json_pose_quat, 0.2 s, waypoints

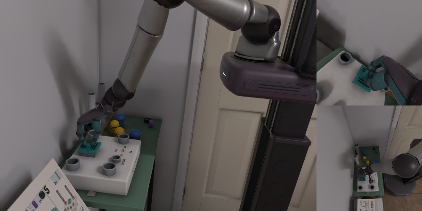R 583 100 104, 2 -1 -100, 100 3 2, 7, tips 16 35 124, 24 58 125, 7 57 125, -11 43 56, -22 42 51. Base. Camera 294 868 584, 7 -92 -38, -99 -10 8
{"arm": {"position": [0.583, 0.100, 0.104], "rotation": [0.009, 0.696, 0.718, 0.003], "gripper": 0.007, "thumb": [0.016, 0.035, 0.124], "index": [0.024, 0.058, 0.125], "middle": [0.007, 0.057, 0.125], "ring": [-0.011, 0.043, 0.056], "little": [-0.022, 0.042, 0.051]}, "base": [0.000, 0.000, 0.000]}

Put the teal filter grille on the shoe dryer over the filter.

{"arm": {"position": [0.582, 0.100, 0.104], "rotation": [0.009, 0.695, 0.718, 0.003], "gripper": 0.000, "thumb": [0.015, 0.035, 0.124], "index": [0.023, 0.058, 0.125], "middle": [0.006, 0.057, 0.125], "ring": [-0.011, 0.044, 0.056]}}
